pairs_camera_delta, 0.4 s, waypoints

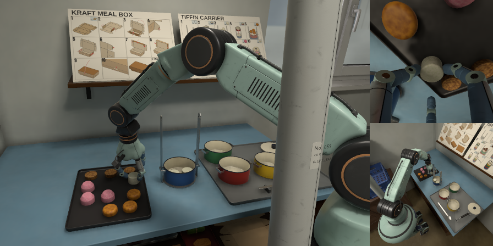R -180 181 910, 3 86 52, -66 -37 65, 64, tips 0 -28 147, 26 16 148, -53 30 147. Base. Camera 545, 3 -93 -37

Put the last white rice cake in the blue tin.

position x=+1 y=-4 z=-2 grip=-14 thumb thumb_x=+0 thumb_y=+4 thumb_z=-2 index index_x=-5 index_y=-7 index_z=-2 middle middle_x=-4 middle_y=+2 middle_z=-1 | base forward=+0 left=+0 turn_left=+0.0
